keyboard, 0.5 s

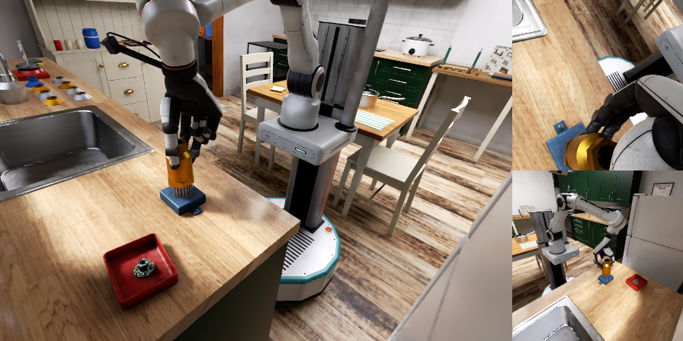R -155 319 523, -10 94 -34, 22 35 91, 53, tips 11 29 176, 35 102 178, 9 104 178, -14 61 79, -31 60 72. Base. Camera 449, 4 55 84, 100 -7 0

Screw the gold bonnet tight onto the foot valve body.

> d1 e4 x16 thumb -1 -1 2 middle -1 2 1
